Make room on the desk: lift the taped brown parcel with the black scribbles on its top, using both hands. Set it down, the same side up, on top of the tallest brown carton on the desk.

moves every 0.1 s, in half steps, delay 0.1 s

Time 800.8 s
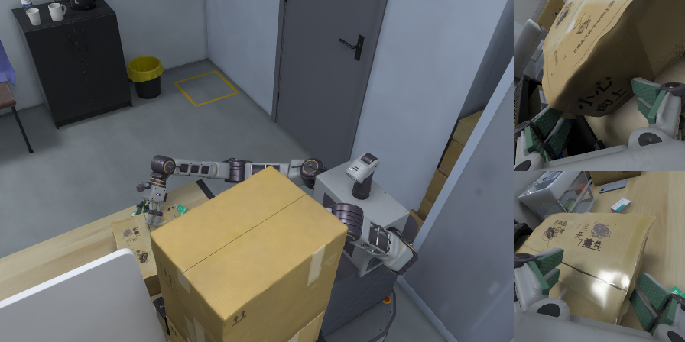C543 R405839533475567430446550567112e490853623 L459853498431561462489543590108e582773483

hold
hold
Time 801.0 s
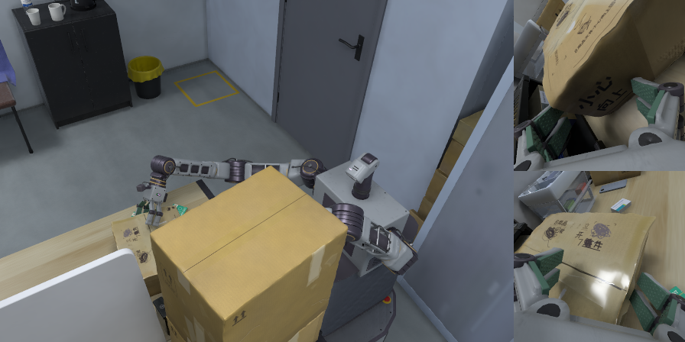C543 R405839533474567430446550567112e490853623 L459853498430561463489542590106e582772483

R531488466 L483498523
R531482466e499502486 L483492523e476514516
R531474466e499494486 L483484523493504496504e476506516
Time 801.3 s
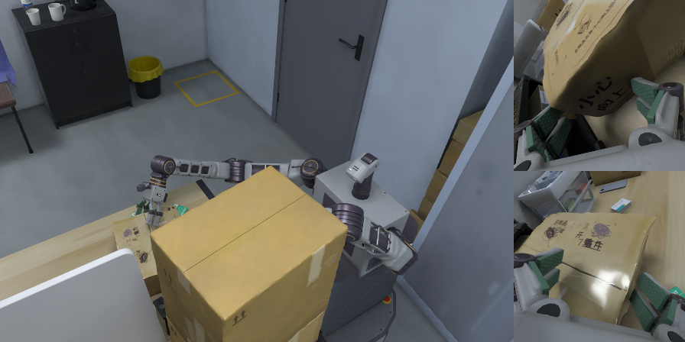C543 R405839533475567430446550567112e490853623 L459853498430561463489542590106e582772483

R531462466e499486486 L483474523e475498518
R531456469e500480487 L486468522e476492519
